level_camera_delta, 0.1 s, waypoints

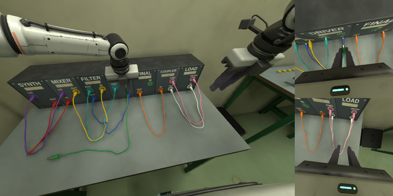R 293 257 320, -4 96 29, 99 0 14, 30. L -111 354 404, -5 96 28, 98 0 17, 13. Base. Head -8 45. Camera 473, 0 71 71, 100 0 0

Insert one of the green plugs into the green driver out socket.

R501500500500499501500 L498506513501499500487 B500500500
